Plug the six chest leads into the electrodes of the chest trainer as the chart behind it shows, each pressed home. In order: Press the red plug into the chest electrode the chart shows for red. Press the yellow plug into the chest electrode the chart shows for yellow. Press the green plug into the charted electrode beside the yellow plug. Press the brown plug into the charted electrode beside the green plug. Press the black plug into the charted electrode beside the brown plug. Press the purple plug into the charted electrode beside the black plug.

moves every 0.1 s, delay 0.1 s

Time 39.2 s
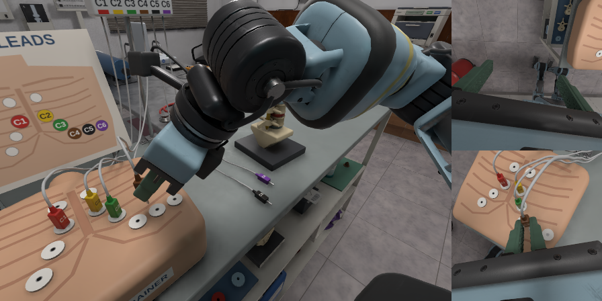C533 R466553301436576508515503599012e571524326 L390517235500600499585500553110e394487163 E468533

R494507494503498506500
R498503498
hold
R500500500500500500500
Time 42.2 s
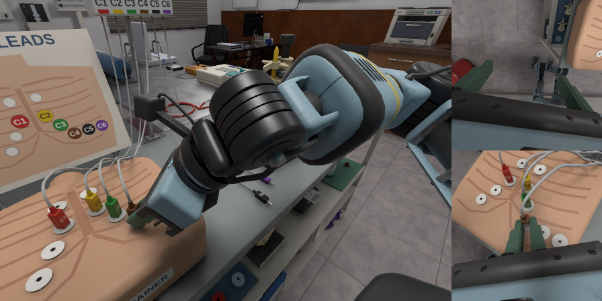C533 R463562299430571508512500599012e571530327 L390517235500600499585500553110e395487163 E468533

hold
hold
hold
R500500500500500500518
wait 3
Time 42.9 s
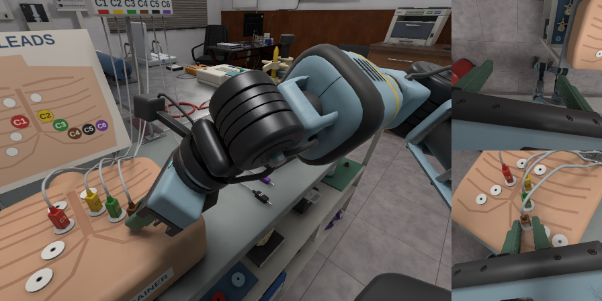C533 R463562299430571508512500599027e571531327 L390517235500600499585500553110e395487163 E468533

hold
R503496499
R508491499
R517486502499501497500
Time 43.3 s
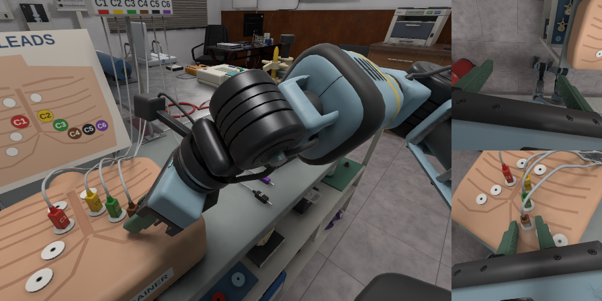C533 R463561299430571508512500599030e571530327 L390517235500600499585500553110e395487163 E468533

R526483505497503492500
R533486510494506484500
R537492514491508477500
R536498516489509472500e498483496
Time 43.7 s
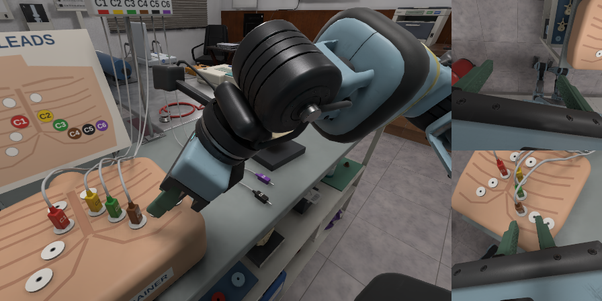C533 R474555301440579508517503599030e577526325 L390517235500600499585500553110e394487163 E468533

R533502517488509470500
R531504518488510469500
R531506518489510469500
R531506518489510469500
